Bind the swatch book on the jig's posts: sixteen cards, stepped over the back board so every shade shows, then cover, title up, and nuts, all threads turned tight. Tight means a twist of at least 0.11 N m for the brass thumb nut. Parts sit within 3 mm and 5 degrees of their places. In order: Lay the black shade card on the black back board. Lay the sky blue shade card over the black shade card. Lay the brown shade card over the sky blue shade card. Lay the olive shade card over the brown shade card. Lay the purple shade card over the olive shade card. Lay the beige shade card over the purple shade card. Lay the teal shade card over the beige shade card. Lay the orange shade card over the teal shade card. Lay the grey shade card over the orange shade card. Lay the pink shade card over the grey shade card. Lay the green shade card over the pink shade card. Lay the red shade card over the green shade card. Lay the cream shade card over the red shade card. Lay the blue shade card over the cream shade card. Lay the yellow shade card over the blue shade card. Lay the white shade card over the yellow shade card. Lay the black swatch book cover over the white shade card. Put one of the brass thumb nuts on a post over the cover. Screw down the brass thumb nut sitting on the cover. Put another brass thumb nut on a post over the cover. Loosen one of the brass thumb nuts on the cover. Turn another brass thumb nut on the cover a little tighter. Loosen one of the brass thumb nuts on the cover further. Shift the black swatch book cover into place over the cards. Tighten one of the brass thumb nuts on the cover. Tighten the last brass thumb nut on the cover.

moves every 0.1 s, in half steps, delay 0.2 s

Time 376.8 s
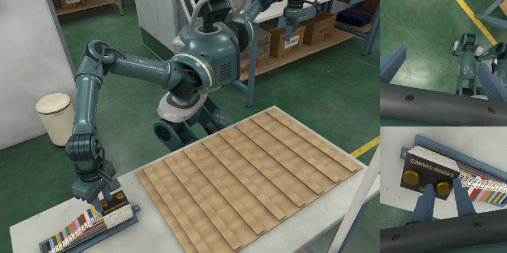C540 R434677375500600501471501404030e430601447 L610648579500600501454500411110e586627641

R498502499503378499500
R500502500503378499500e483530503
R500500500502378501500
R500500500502378501500
R500500500504378502500e488530501
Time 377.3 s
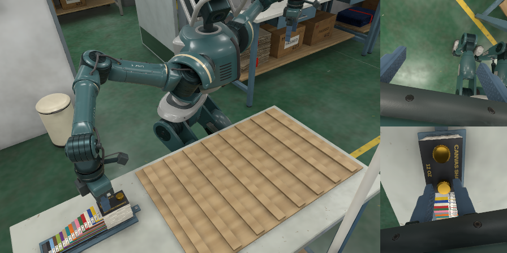C540 R434677375500600501581500441030e424610449 L610648579500600501454500411110e586627641

R500500500504380500500
R500500500503378499500
R500500500503378499500
R500500500502378501500e493522501
R500502500502378501500
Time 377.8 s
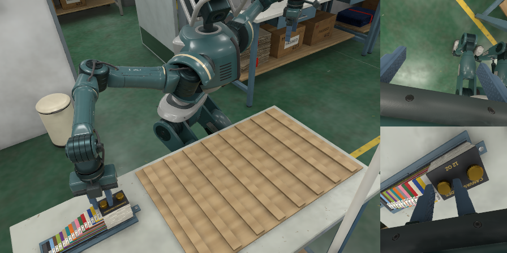C540 R434677375500600501588500547030e422616449 L610648579500600501454500411110e586627641

R500502500503376499500
R500500500504378500500e496518500
R500500500504380502500
R500500500502378501500
R500500500503378499500e496518498
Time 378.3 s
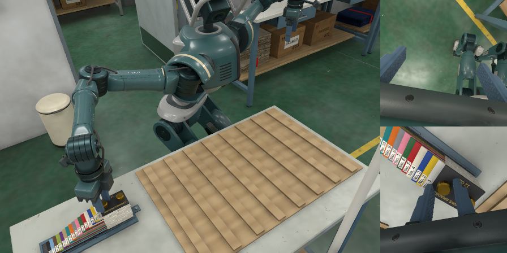C540 R434677375500600501496499600030e421621449 L610648579500600501454500411110e586627641

R500500500503378499500
R500502500503376499500
R500500500502376501500e498512499
R500500500502386501500
R502500501502428501500
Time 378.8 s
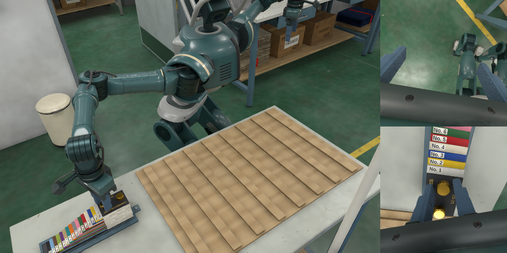C540 R434677375500600500408500539030e420625449 L610648579500600501454500411110e586627641

R500500500
hold
R500500500500500500500
hold
R500500500500500500471
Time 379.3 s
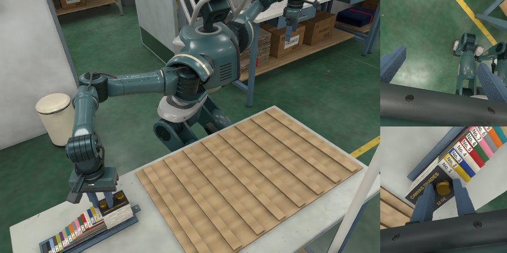C540 R434677375500600500400500497030e420625449 L610648579500600501454500411110e586627641

hold
hold
hold
R500500500500508500500
R500500500500550500500e500502500
R500500500498596499500
